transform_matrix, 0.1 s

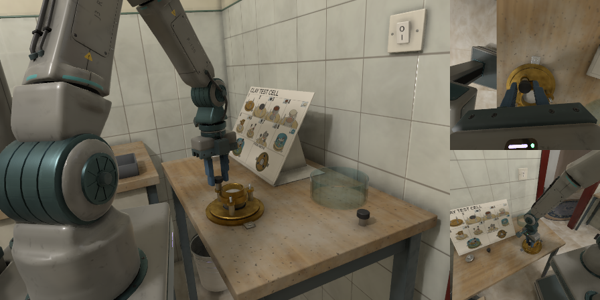R 296 315 81, 0 -1 -100, 91 42 0, 33. Base. Camera 225 -374 372, 13 95 -30, 98 -17 -9
matrix: -0.416 0.909 -0.001 0.296 0.909 0.416 -0.008 0.315 -0.007 -0.004 -1.000 0.081; gripper: 0.033
base: 0.000 0.000 0.000

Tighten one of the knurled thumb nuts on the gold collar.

matrix: -0.810 0.586 -0.003 0.297 0.586 0.810 -0.001 0.315 0.002 -0.003 -1.000 0.081
